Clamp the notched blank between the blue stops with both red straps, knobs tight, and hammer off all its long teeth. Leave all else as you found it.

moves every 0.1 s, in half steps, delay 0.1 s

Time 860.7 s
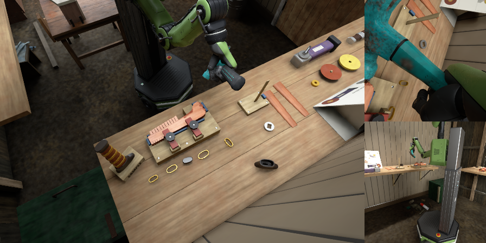C565 R525643351461570440590541490000t534565602i521542563m506540563r490537558e488649414

R299644325449478556500e328598482
R335546370448480540500r499507493e355546487
R483496501500494506500r499505489
R516496497499496491500r500506490 B500500499
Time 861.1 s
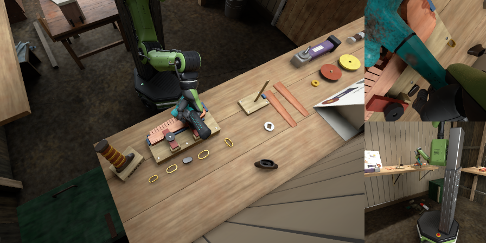C565 R497669328448542426575565485000t534565602i521542563m506540563r490538559e464667411

R520496502r500506491
R522484509i500504497m500510500
R515488507497496497500
R510492501
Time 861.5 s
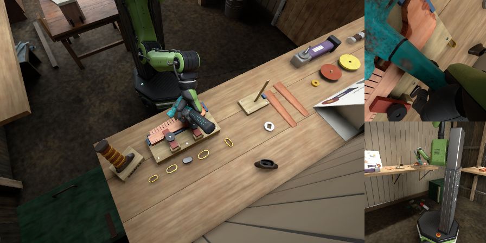C565 R498669328449544426576563485000t534565602i521541562m506540562r490538559e466667411

R529480515505502485500m499510501
R585422562514514460500e565464506
R631362610523522440500e603428513
R639322644529524434500e617400520
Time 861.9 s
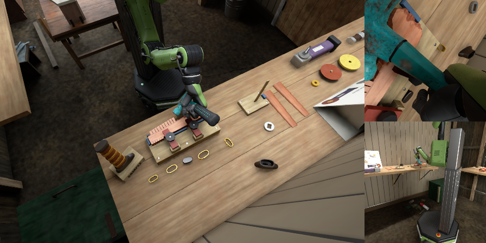C565 R509660335454555431585550483000t534565602i521542563m505540563r490538559e477661412

R587386611523514459500e578434518
R478550489503492516500e477522505
R375680377482474564500m500510501e383594493
R306692324462468580500i500504497e326604487
